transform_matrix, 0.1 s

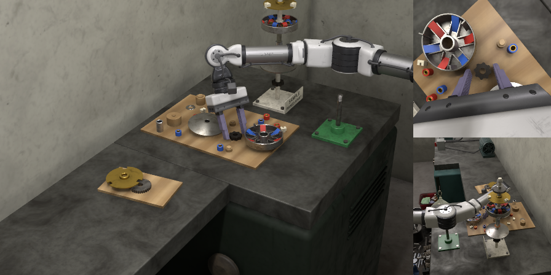R 852 -4 883, -30 30 -91, 70 71 0, 49. Base. Camera 463 1551 1856, 25 -81 -52, -96 -27 -3
matrix: -0.643 0.705 -0.299 0.852 0.639 0.709 0.297 -0.004 0.421 0.000 -0.907 0.883; gripper: 0.049
base: 0.000 0.000 0.000

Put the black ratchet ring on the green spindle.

matrix: -0.644 0.705 -0.298 0.852 0.639 0.709 0.297 -0.004 0.421 0.001 -0.907 0.883; gripper: 0.044
